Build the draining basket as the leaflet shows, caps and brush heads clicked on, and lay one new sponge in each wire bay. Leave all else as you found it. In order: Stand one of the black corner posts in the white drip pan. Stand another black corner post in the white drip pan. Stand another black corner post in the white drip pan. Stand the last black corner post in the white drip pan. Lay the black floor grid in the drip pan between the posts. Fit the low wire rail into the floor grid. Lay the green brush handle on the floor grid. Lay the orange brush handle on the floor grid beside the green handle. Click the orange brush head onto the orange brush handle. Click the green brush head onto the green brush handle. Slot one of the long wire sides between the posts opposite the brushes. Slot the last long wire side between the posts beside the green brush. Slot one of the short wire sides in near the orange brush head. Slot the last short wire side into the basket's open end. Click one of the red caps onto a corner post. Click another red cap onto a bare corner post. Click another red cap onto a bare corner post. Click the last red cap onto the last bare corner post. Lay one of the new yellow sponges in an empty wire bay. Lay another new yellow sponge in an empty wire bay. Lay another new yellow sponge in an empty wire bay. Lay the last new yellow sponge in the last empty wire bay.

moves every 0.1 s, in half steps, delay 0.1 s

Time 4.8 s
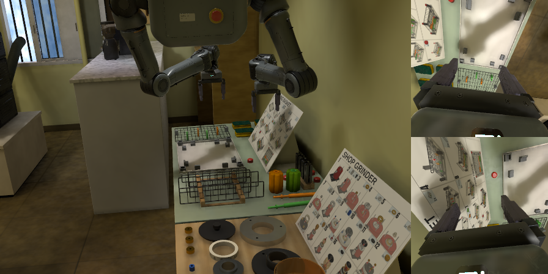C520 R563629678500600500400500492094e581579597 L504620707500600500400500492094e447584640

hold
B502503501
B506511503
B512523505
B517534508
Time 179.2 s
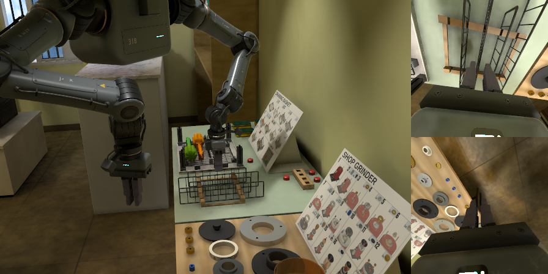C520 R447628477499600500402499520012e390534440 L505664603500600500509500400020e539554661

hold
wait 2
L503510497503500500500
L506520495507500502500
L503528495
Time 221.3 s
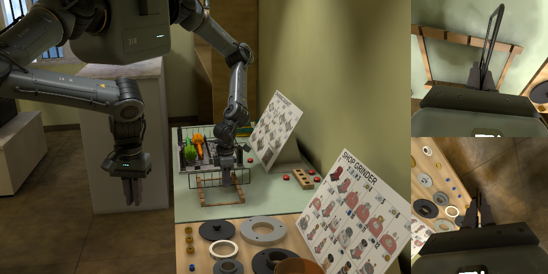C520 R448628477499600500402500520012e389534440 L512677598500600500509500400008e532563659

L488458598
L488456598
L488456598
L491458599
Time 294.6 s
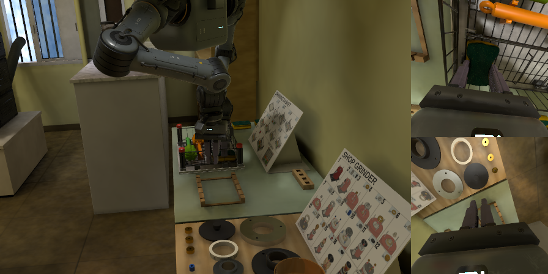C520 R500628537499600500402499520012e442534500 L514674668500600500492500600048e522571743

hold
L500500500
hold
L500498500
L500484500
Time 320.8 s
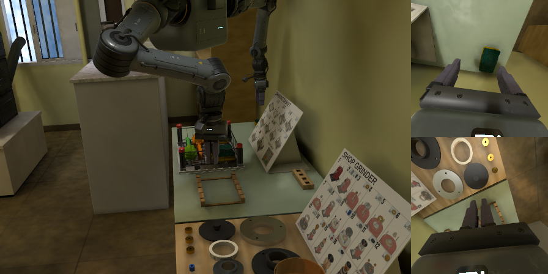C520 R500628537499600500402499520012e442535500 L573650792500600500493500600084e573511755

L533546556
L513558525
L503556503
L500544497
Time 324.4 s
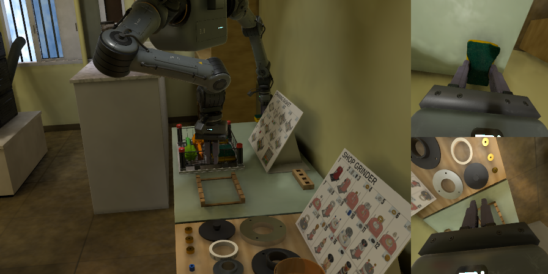C520 R500628537499600500402499520012e442535500 L580671801500600500494500600047e558542757

L499400496
L489400480
L475410464
Re500500500 L457438442e550428469
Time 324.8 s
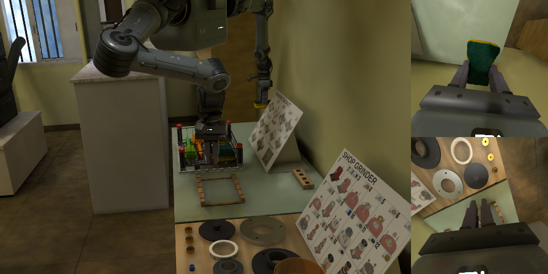C520 R500628538500600500402500520012e442535500 L578649799500600501494499600047e569518757

L443466428
L437486417
L436496416500498500500
L437500414
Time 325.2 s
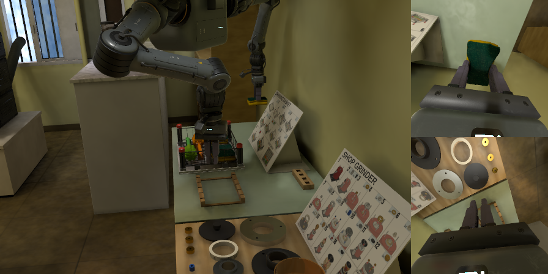C520 R500628537499600500402499520012e442535500 L566642782500600501493499600047e578505752

L437502414
L437502414498500501500
L437500414
L437500414
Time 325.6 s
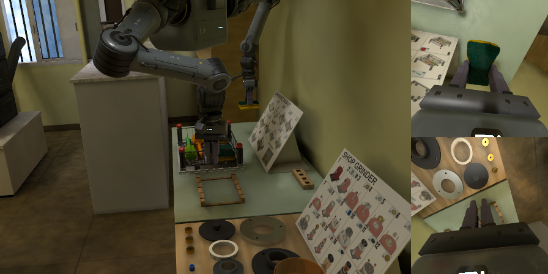C520 R500628537499600500402499520012e442535500 L552643763500600500492500600047e579503751

L437500414
L434502414500498500500
L436502416
L437500414
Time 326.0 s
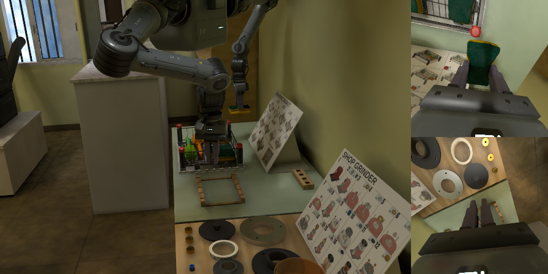C520 R500628537499600500402499520012e442535500 L538643743500600501492499600047e576507753

L439500413
L437500414
L437500414
L437500414
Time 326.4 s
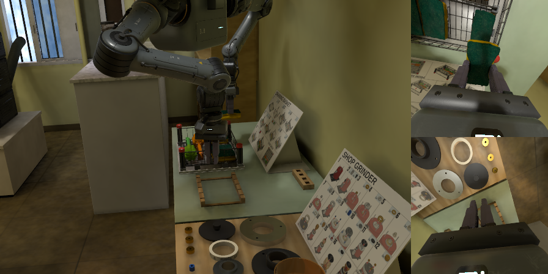C520 R500628537499600500402499520012e442535500 L524642724500600501492499600047e568517758

L440506417500498500500e417574522
L450532433
L463558452
L483566473
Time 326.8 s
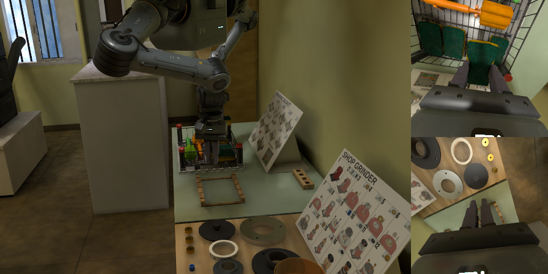C520 R499628537499600500402499520012e442534500 L511647708500600501491499600047e551533762

L495560491
L501546502
L501530502
L500524500
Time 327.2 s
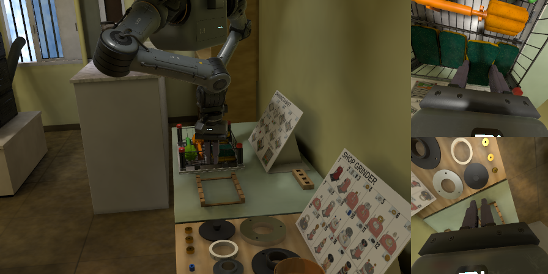C520 R500628537499600500402499520012e442534500 L510659706500600501491499600047e543543761

L500522500
L500514500
hold
hold
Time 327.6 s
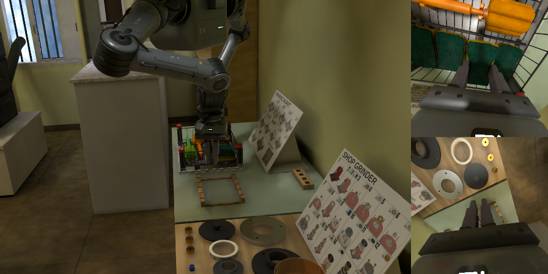C520 R500628537499600500402499520012e442534500 L510663706500600501491499600047e542545760

hold
hold
L500514500
L500528500498502501500
L500530500
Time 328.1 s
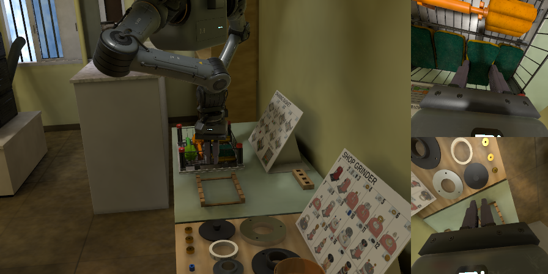C520 R500628537499600500402499520012e442534500 L510665706500600500491500600047e541546760

L500528500500500500500
L500526500
L500520500
L501510502
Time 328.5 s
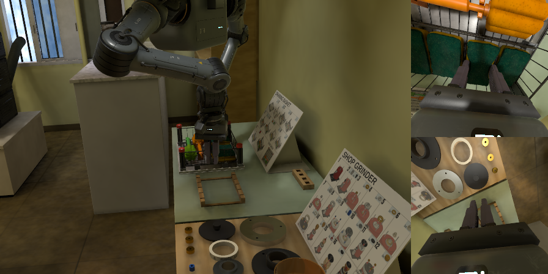C520 R500628537499600500402499520012e442534500 L510671706500600500491500600047e539550759

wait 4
L500500500500500500529
hold
hold
hold
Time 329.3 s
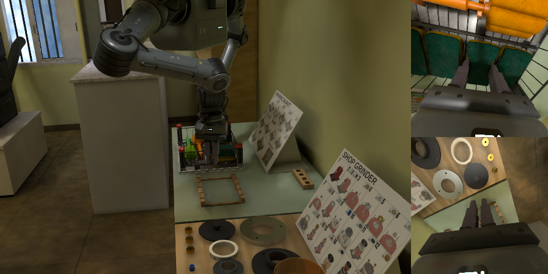C520 R500628537499600500402499520012e442534500 L510672706500600500491500600047e539550758

hold
hold
R500502500500500500540 L500498500
R500516500500500500540 L500488500
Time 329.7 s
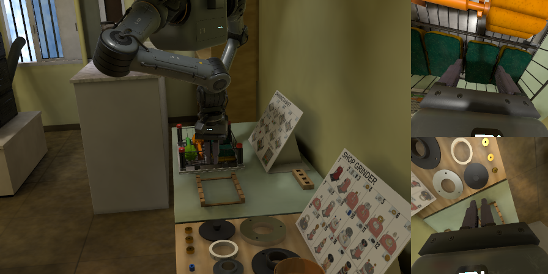C520 R500628537499600500402499520012e442534500 L510672706500600500491500600076e539550758

R500528500500500500540 L500476500500500500508
R498532501500500500540 L501468502
R498530501500500500540 L500464500
R500518500500500500540 L500462500
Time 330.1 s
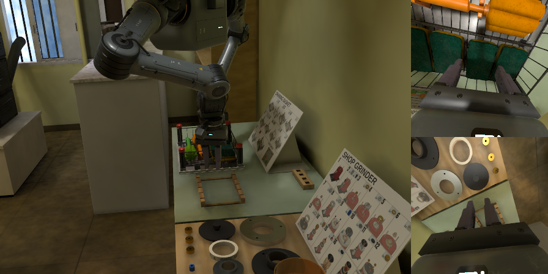C520 R500633537499600500402499520032e442536501 L510667706500600500491500600082e541548759

R500506500500500500534 L500462500500500500496
L498468501
L498474501
L500486500
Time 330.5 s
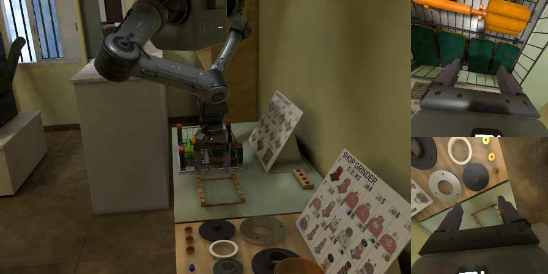C520 R500635537499600500402499520080e442538501 L510659706500600500491500600084e543543761

hold
hold
hold
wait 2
R500496500 L500496500
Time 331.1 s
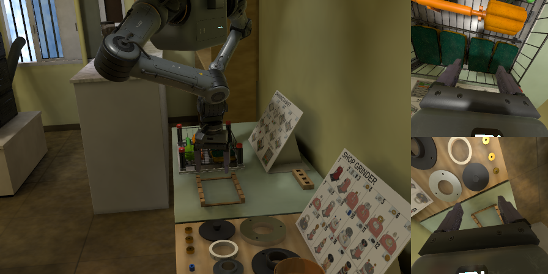C520 R500635537499600500402499520080e442538501 L510658706500600500491500600080e544542761

R500484500e502482499 L500484500e504486499
R502468499e502466499 L500468500e504470499
R502454499e500458500 L500456500e503458500
R500450500e499456498 L500450500e503456500
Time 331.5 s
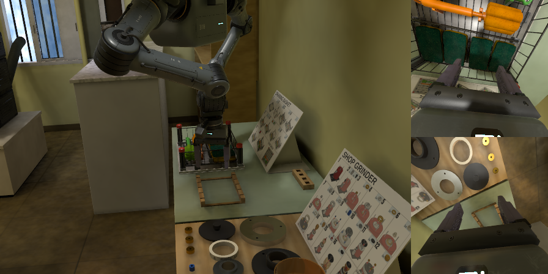C520 R500630537499600500402499520080e442534501 L510652706500600500491500600080e545538761

R498456501e499458498 L500454500e503458500
R500462500e500462500 L500460500e500462500
R500462500e500462500 L500464500e500462500
R500464500e500462500 L500464500e499462498
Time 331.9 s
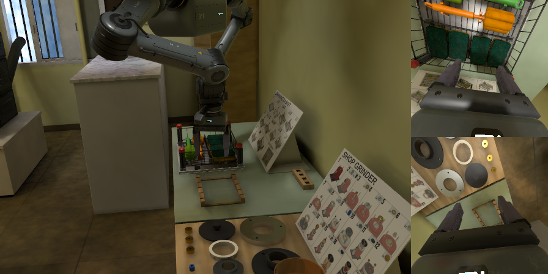C520 R500620537499600500402499520080e442524500 L510642706500600500491500600080e545529761

R500472500e501464502 L500472500e496466498
L500486500e496482498
R500498500
hold
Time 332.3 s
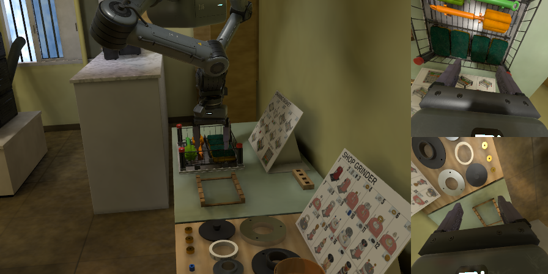C520 R500615537499600500402499520080e442517501 L510638706500600500491500600080e544522761

hold
L500500500
hold
hold
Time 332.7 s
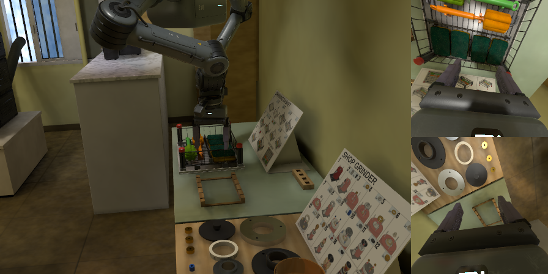C520 R500615537499600500402499520080e442518501 L510638706500600500491500600080e545522761

hold
hold
hold
hold
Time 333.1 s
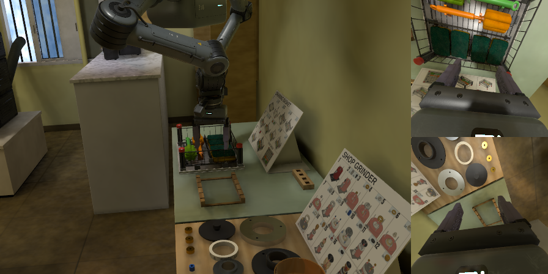C520 R500615537499600500402499520080e442518501 L510638706500600500491500600080e545522761

done
